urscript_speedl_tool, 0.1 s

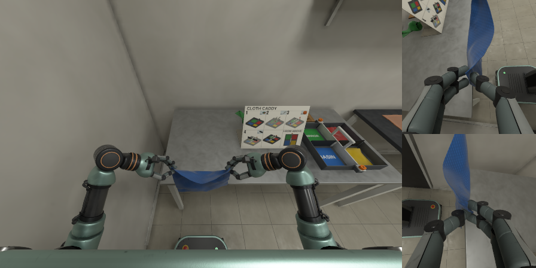R 124 521 261, -67 72 19, 0 -26 97, 0, tips 0 -4 145, 12 4 148, -12 2 146. L -125 521 260, 67 72 19, 0 25 -97, 0, tips 0 9 147, 12 -8 148, -12 -7 147. Base. Head 0 49. Camera 1595, 0 75 66, 100 0 0

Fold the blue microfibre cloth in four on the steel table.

speedl(in_tool([0.000, 0.000, 0.000, 0.00, 0.00, 0.00]), a=5) # right
rq_move(254) # right
set_thumb([0.000, 0.000, 0.000]) # right
set_index([0.000, 0.000, 0.000]) # right
set_middle([0.000, 0.000, 0.000]) # right
speedl(in_tool([0.000, 0.000, 0.000, 0.00, 0.00, 0.00]), a=5) # left
rq_move(255) # left
set_thumb([0.000, 0.000, 0.000]) # left
set_index([0.000, 0.000, 0.000]) # left
set_middle([0.000, 0.000, 0.000]) # left
set_base([0.000, 0.000, 0.00])
set_head([0.00, 0.00])
